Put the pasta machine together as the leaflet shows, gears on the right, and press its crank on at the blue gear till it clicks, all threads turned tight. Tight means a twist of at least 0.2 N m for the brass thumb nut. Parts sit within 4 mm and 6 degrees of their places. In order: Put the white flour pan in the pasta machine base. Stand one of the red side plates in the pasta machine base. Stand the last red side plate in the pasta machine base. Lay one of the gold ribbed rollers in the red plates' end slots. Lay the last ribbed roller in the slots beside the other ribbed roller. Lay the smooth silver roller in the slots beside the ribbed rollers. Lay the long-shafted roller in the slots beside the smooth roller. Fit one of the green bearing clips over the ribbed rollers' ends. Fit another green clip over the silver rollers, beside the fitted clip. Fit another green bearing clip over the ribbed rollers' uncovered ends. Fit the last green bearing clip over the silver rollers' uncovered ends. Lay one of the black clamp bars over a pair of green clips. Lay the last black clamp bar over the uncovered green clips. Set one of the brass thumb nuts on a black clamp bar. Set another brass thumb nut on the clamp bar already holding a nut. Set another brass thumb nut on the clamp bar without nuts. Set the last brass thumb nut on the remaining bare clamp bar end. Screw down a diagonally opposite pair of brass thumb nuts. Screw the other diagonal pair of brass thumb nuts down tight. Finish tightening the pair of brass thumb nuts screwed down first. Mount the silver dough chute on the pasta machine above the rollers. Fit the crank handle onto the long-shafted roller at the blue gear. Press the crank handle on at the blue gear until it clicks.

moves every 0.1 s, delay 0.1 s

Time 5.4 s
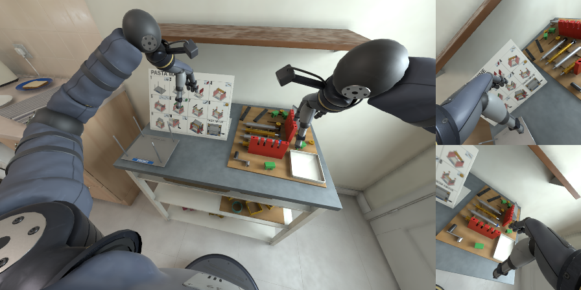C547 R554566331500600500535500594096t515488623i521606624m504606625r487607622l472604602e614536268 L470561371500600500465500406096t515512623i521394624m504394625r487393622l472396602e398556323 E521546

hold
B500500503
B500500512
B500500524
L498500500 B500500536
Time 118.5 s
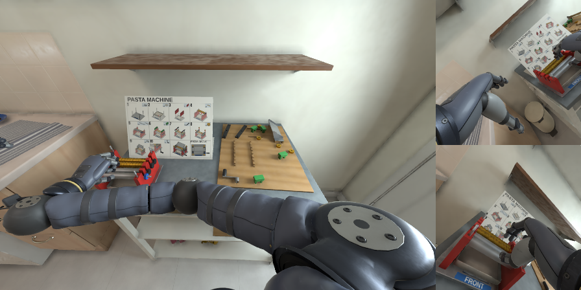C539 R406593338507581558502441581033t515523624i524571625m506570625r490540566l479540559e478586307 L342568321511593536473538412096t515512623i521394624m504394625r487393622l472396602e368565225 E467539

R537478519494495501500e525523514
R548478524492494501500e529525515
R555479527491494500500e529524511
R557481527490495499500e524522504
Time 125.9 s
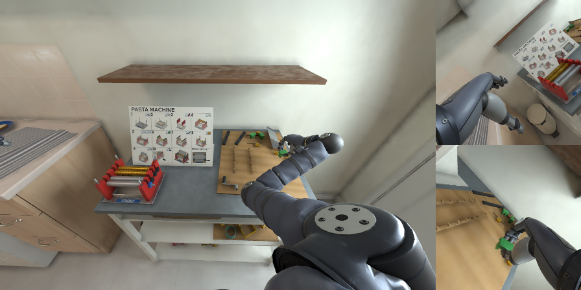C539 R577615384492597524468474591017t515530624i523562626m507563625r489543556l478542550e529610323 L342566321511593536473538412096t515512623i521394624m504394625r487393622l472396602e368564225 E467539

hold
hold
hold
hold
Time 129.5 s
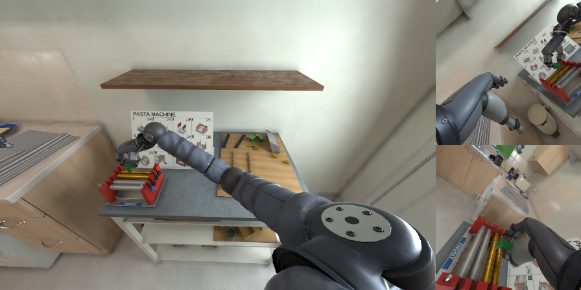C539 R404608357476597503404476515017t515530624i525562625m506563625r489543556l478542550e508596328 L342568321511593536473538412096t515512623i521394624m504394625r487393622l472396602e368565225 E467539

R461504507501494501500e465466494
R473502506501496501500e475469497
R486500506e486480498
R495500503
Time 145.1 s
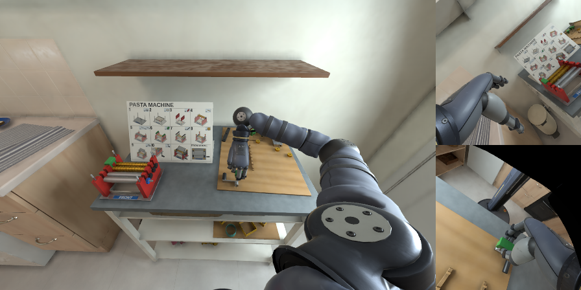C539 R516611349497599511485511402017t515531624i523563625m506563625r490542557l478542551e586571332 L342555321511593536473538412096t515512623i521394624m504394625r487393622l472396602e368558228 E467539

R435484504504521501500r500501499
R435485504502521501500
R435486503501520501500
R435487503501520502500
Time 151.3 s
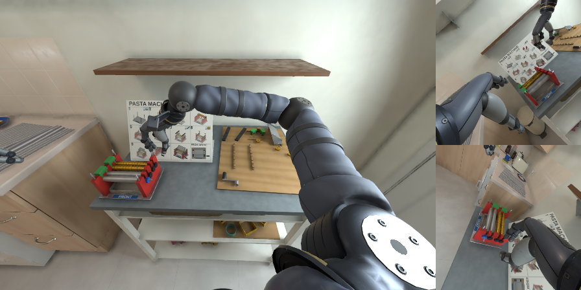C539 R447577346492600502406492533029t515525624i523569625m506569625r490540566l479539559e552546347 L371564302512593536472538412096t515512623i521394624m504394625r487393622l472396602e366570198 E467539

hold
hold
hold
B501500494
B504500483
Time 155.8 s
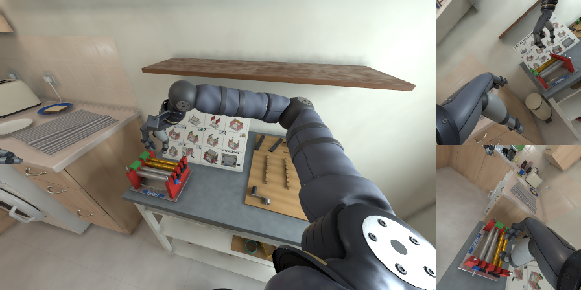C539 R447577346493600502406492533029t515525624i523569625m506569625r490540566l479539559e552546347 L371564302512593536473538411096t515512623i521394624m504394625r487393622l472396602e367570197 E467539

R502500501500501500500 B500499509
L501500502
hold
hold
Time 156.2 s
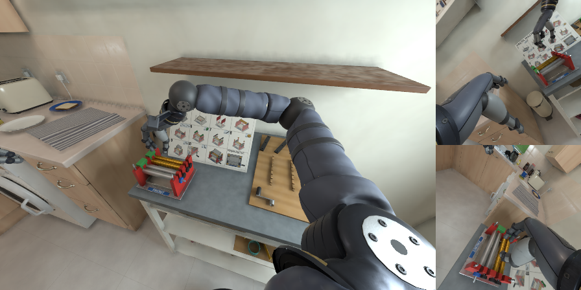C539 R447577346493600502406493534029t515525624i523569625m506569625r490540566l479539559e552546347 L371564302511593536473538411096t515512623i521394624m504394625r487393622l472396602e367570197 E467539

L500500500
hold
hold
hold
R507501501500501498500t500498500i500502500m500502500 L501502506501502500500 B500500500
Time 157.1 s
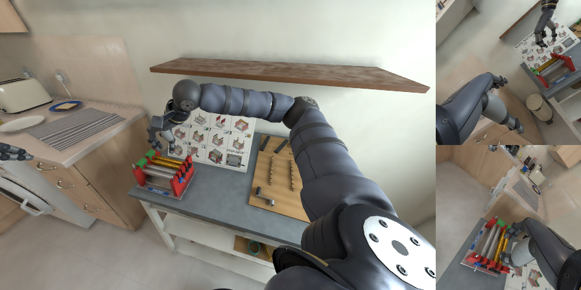C539 R454578347500600503407499537033t515523624i523570625m506571625r490540566l479539559e556545346 L372567308515591538469541414096t515512623i521394624m504394625r487393622l472396602e367573203 E467539

R554509511502507481500 L506521550506511497500
R558509512502508480500e523493493 L507524553507512497500
R560510513501508479500e523493492 L508524551507511497500
R561509513500508479500 L507520544506509498500
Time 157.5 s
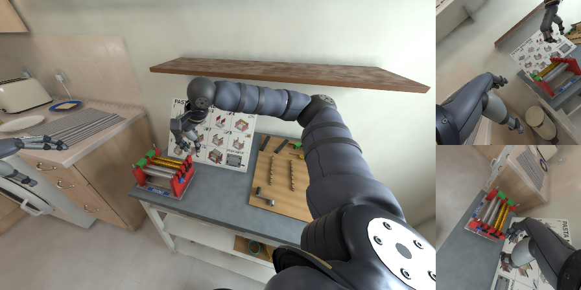C539 R477581352526596505414521547033t515523624i523570625m506571625r490540566l479539559e565543344 L375576329526587542457549424096t515512623i521394624m504394625r487393622l472396602e372579224 E467539

R561510513500508480500 L506516536505507498500
R561510513499508481500 L505511526504505498500
R561510512499508482500 L503507517503503499500
R562510511499507484500 L501503508
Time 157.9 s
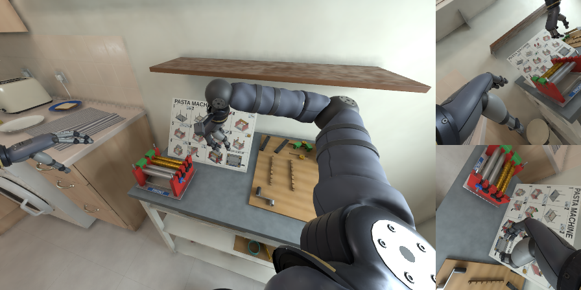C539 R505585357553585500430544556033t515523624i523570625m506571625r490540566l479539559e576543339 L378583345534583545451556434096t515512623i521394624m504394625r487393622l472396602e379579242 E467539

R562511511500506485500e531505483
R562511511500506487500 L500500499
R562511513500506489500
R560513518499507490500
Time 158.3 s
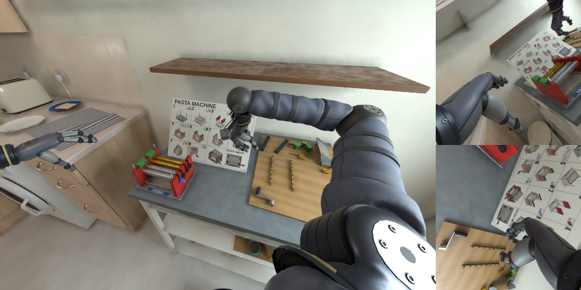C539 R533590362569572493447558562033t515523624i523570625m506571625r490540566l479539559e589546332 L378584347535582545450557435096t515512623i521394624m504394625r487393622l472396602e380579244 E467539

R557515523499507491500
R552518530499507492500
R548520537499507494500
R544521543500507499500
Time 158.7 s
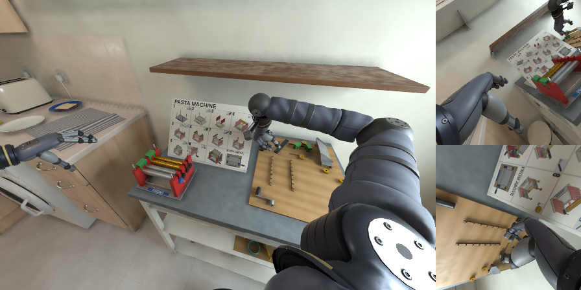C539 R558596372577562484462565566033t515523624i523570625m506571625r490540566l479539559e598550325 L378584347535582545450557435096t515512623i521394624m504394625r487393622l472396602e380579244 E467539

R542521546501508504500
R543520545504508512500
R544519543507508520500
R546516536511508526500
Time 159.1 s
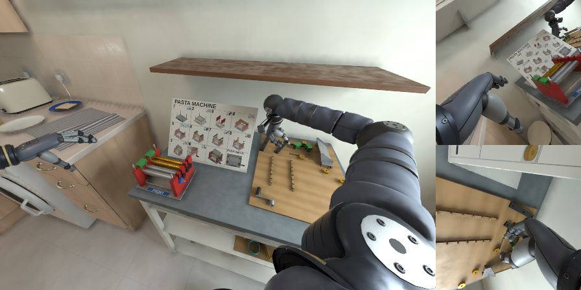C539 R577605390570566474467563570033t515523624i523571625m506571625r490540566l479539559e600552323 L378584347535582545450557435096t515512623i521394624m504394625r487393622l472396602e380579244 E467539

R545514529513507529500
R542511523515506530500
R537509519516506529500
R532507515515506525500
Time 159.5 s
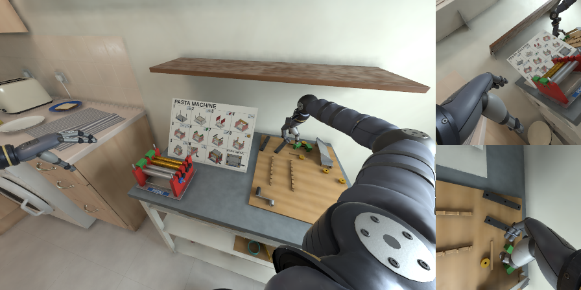C539 R595613403535592481455534583033t515523624i523571625m506571625r490540566l479539559e606553316 L378584347535582545450557435096t515512623i521394624m504394625r487393622l472396602e380579244 E467539

R526506512512505521500
R519504509509503515500
R512502507507502510500
R506501503504501505500
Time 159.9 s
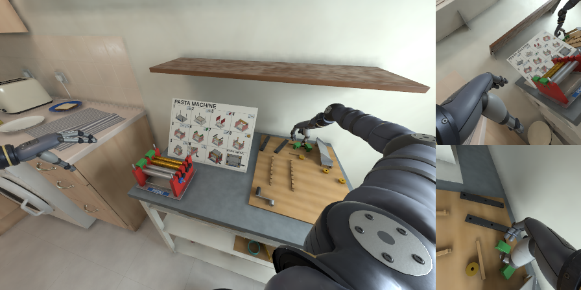C539 R606616409505600496455505589033t515523624i523571625m506571625r490540566l479539559e609554313 L378584347535582545450557435096t515512623i521394624m504394625r487393622l472396602e380579244 E467539

hold
hold
hold
hold
hold
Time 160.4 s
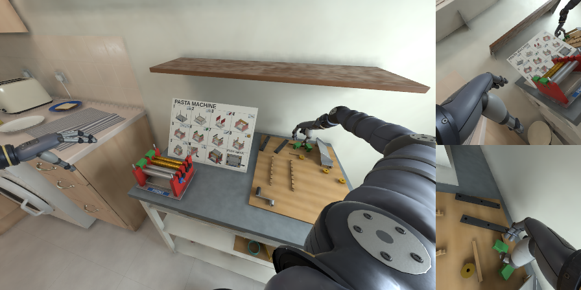C539 R607616410500600500456500590033t515523624i523571625m506571625r490540566l479539559e609554313 L378584347535582545450557435096t515512623i521394624m504394625r487393622l472396602e380579244 E467539

hold
hold
R499499500
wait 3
R499507500
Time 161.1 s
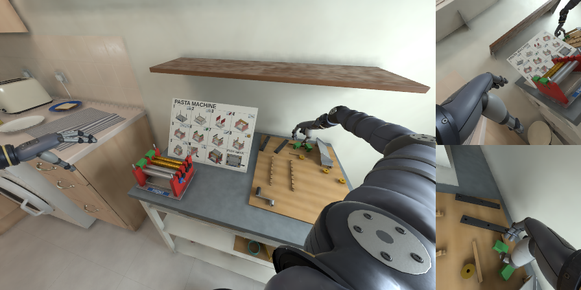C539 R607616410500600500456500590033t515523624i523571625m506571625r490540566l479539559e609554313 L378584347535582545450557435096t515512623i521394624m504394625r487393622l472396602e380579244 E467539

R498513500t500505500i500496500m500497500
R499515500i500495500m500496500
R500513500t500505500i500495500m500496500
R500508500t500504500i500495500m500496500
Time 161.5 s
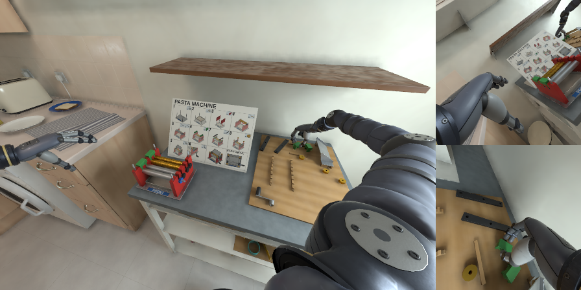C539 R607621410500600500456500590025t515527624i523566625m506568625r490540566l479539559e608554314 L378584347535582545450557435096t515512623i521394624m504394625r487393622l472396602e380579244 E467539

Rt500504500i500495500m500496500
Rt500504500i500495500m500496500
Rt500499500i500501500m500496500
R500500500t500505498i500497499m500499499
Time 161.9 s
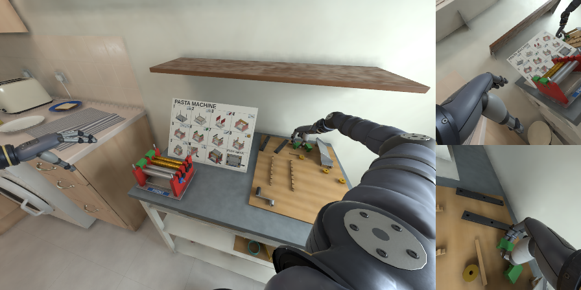C539 R607623410500600500456500590020t515529625i524563626m506564625r490540566l479539559e608555314 L378584347535582545450557435096t515512623i521394624m504394625r487393622l472396602e380579244 E467539

Rt501514496i499493498m500496498r500501498l500500498
Rt502521494i499490497m500493497r500500497 L500500500
Rt502520494i498490497m500492497l501500497
R500499500i498489496m499491496r500500497
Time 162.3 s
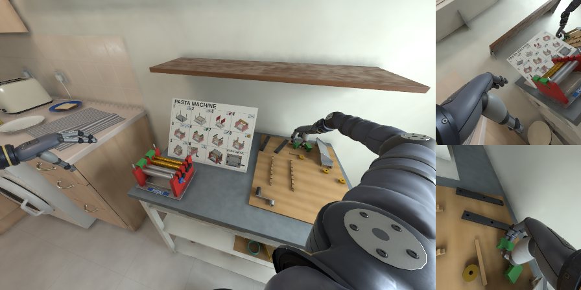C539 R607623410500600500456500590017t515531624i524562626m506564625r490540564l479539557e608555314 L378584347535582545450557435096t515512623i521394624m504394625r487393622l472396602e380579244 E467539

R500493500r500500497l501500498
R497488499499500499500r500500497l500500498
R490488494496499496500r500500497l500500498
R480489488493497491500
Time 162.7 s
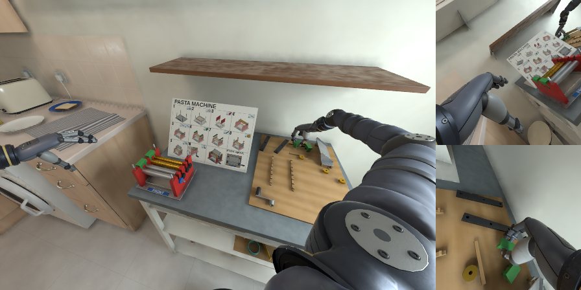C539 R605620410501600498456502590017t515531624i523562625m506563624r491540560l479539555e608554314 L378584347535582545450557435096t515512623i521394624m504394625r487393622l472396602e380579244 E467539

R469490481489495486500r499501497l500501498
R460490475486495482500
R453489470486494479500
R448488466487493478500m500492497r500501499l500501499
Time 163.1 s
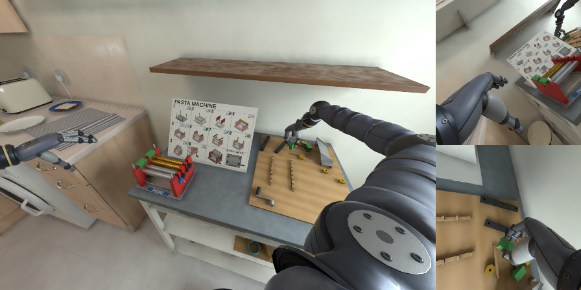C539 R592615400524595483453527584017t515531624i523562625m506563624r490541557l479540552e609553312 L378584347535582545450557435096t515512623i521394624m504394625r487393622l472396602e380579244 E467539

R447486462489492479500
R448485460491492482500
R450485459494492486500r500502499l500501499
R451484458496492490500
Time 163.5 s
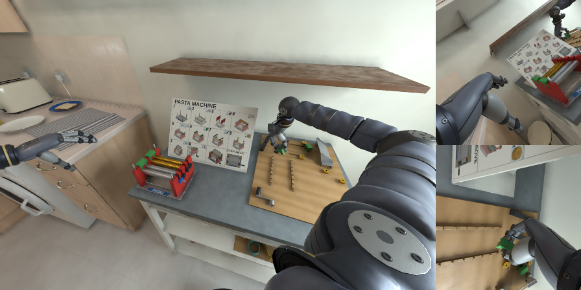C539 R571609383553581475456551573017t515531624i523562625m506563625r490541557l478541551e607553316 L378584347535582545450557435096t515512623i521394624m504394625r487393622l472396602e380579244 E467539

R451483458498492493500
R450482459500491495500
R449483460501491498500e484495517 Le500500501
R447484462501491500500
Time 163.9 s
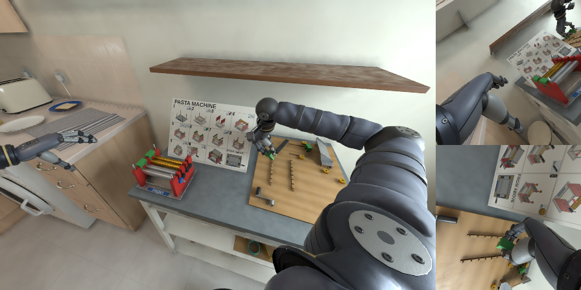C539 R550601366563576483452555568017t515531624i523562625m506563625r490543556l478542551e602553321 L378584347535582545450557435096t515512623i521394624m504394625r487393622l472396602e380579244 E467539

R445485467501491503500
R442488473500491505500
R440491480499492507500
R438494485499492509500
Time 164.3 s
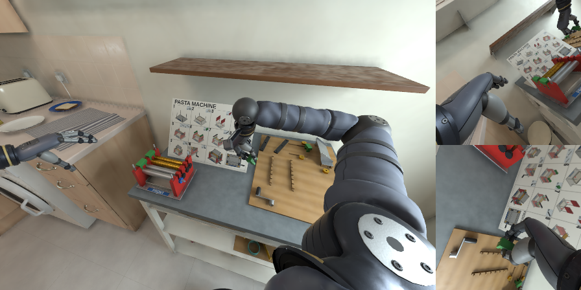C539 R525595354561579494440551562017t515531624i523562625m506563625r490543556l478542551e592551331 L378584347535582545450557435096t515512623i521394624m504394625r487393622l472396602e380579244 E467539

R438496489498491512500e463497521
R438497492498490515500e467495516
R439498495498490517500e471500513
R440500498498489519500e476505510
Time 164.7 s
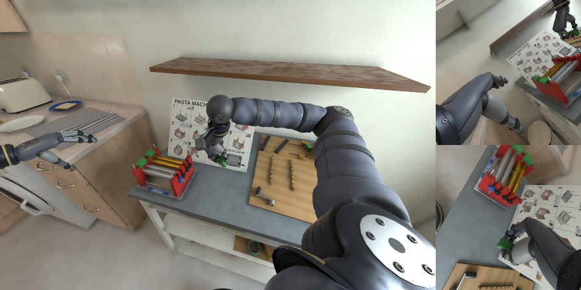C539 R498593349546589499424539552017t515531624i523562625m506563625r490543556l478542551e576549340 L378584347535582545450557435096t515512623i521394624m504394625r487393622l472396602e380579244 E467539

R444503505498489520500
R449505512498489521500
R457506517498490520500
R466506519499492518500
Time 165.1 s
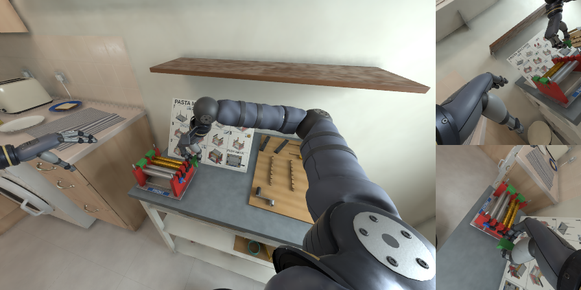C539 R473595352518598501409517537017t515531624i523562625m506563625r490543556l478542551e566553344 L378584347535582545450557435096t515512623i521394624m504394625r487393622l472396602e380579244 E467539

R476505516499494514500
R484504512499496510500
R493502507
R498501503
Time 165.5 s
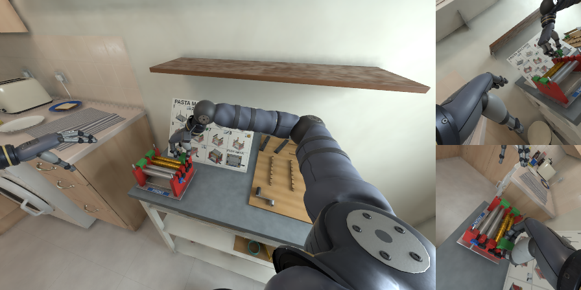C539 R462597358501600500404501529017t515531624i523562625m506563625r490543556l478542551e564559344 L378584347535582545450557435096t515512623i521394624m504394625r487393622l472396602e380579244 E467539

hold
R501500500
hold
hold
hold
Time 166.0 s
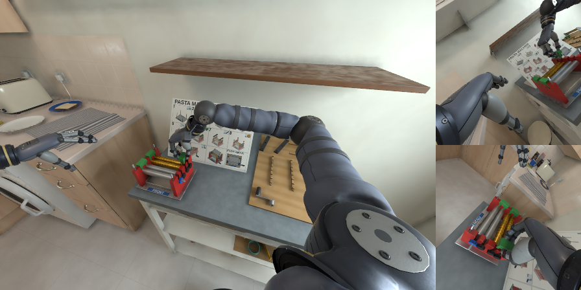C539 R462597359500600500404500530017t515531624i523562625m506563625r490543556l478542551e564559344 L378584347535582545450557435096t515512623i521394624m504394625r487393622l472396602e380579244 E467539

R500501500500501501500
R501501500499502501500
R502502500499502501500
R502503500499502501500
R501508500499502500500
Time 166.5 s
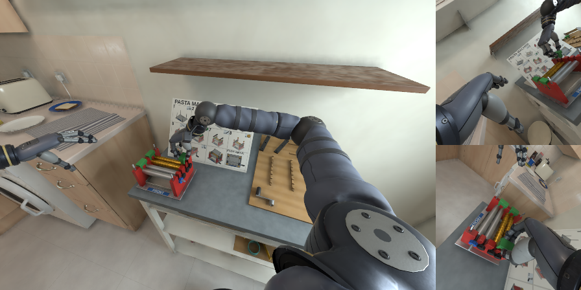C539 R463598359499600499405499532017t515531624i523562625m506563625r490543556l478542551e565560344 L378584347535582545450557435096t515512623i521394624m504394625r487393622l472396602e380579244 E467539

R500512500
R499512500
R500510500
R500508500
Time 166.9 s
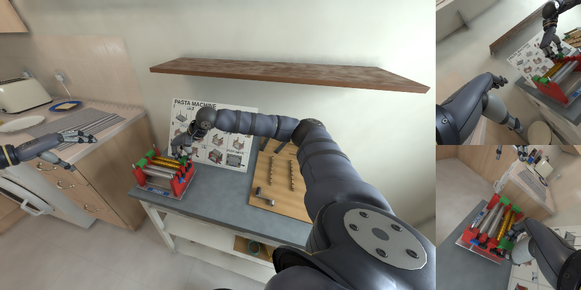C539 R463602359499600498406500533017t515531624i523562625m506563625r490543556l478542551e565562344 L378584347535582545450557435096t515512623i521394624m504394625r487393622l472396602e380579244 E467539

R501506500
R500503500
hold
hold
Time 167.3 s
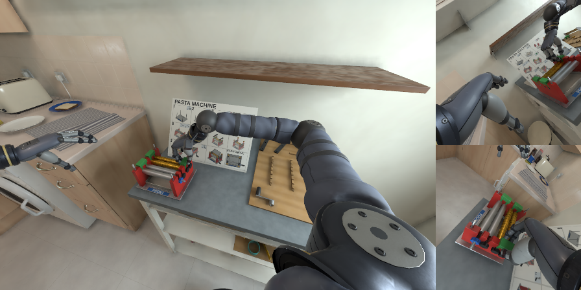C539 R463605359499600498406500533017t515531624i523562625m506563625r490543556l478542551e566562344 L378584347535582545450557435096t515512623i521394624m504394625r487393622l472396602e380579244 E467539

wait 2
Rt502510498i499494499m500496499
R500500500499500501500t500499500i500499500m500499500
Rt500499500i500501500m500501500
R501499500500500500500t500501500i500500499m500500499
R501493499501500499500t500500499i500501500m500501500
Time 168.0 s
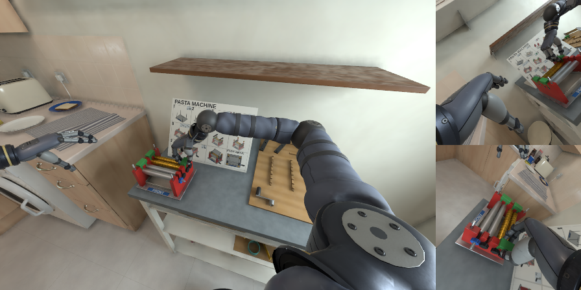C539 R463604359499600498406499533021t515529625i523563625m506564625r490543556l478542551e566562344 L378584347535582545450557435096t515512623i521394624m504394625r487393622l472396602e380579244 E467539

R502485499501501499500t500499500i500502500m500503500
R507478498501503498500t500488500i500513500m500513501r500498504l500498503
R516475496502507496500t500485500i500515500m500514501r500499504l500499503e507482499
R530474494503513492500t500489500i500511500m500509500r500498507l501498506e512479497
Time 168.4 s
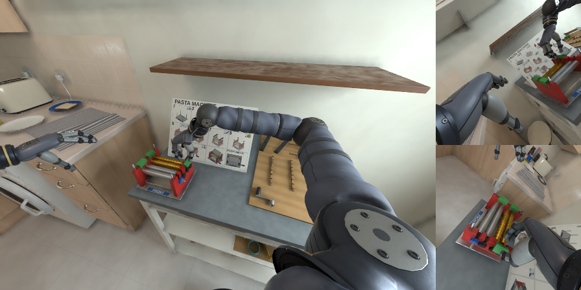C539 R465597358501600499407501537036t515522625i524572626m506573625r490542558l478541552e566560344 L378584347535582545450557435096t515512623i521394624m504394625r487393622l472396602e380579244 E467539

R544476494504519488500l500500503
R554481496503522485500r500499505l500500503
R560486500502524483500r500500502l500500502
R563491503501524483500r500500502
